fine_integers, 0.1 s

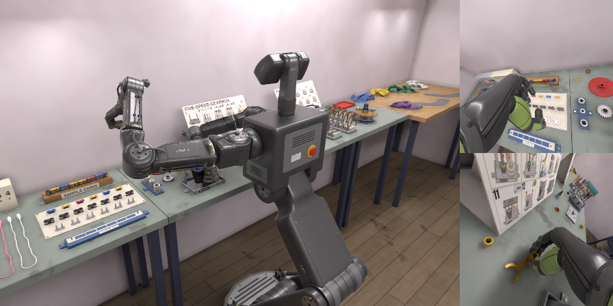R 512 1 21, 0 0 -100, 15 -99 0, 10, tips 15 33 125, 25 58 126, 6 58 125, -10 41 59, -22 40 53. L 459 439 321, 10 -16 -98, -86 -51 0, 20, tips 17 -22 106, 17 -71 108, 6 -44 74, -10 -40 66, -22 -39 60. Base. Camera -723 855 769, 71 -57 -42, -63 -78 -1
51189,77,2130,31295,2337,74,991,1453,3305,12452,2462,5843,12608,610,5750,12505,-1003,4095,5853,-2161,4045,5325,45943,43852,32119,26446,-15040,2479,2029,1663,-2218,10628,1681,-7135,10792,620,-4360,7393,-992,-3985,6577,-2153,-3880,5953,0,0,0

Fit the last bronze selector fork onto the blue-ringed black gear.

51237,104,3513,31296,2333,76,0,1579,4389,12127,2213,5087,12303,595,5349,12326,-1010,4124,5689,-2145,4107,5228,45922,43867,32126,26456,-15046,2482,2045,1653,-2217,10632,1674,-7189,10774,621,-4361,7403,-999,-4002,6507,-2061,-3903,5985,1,2,0
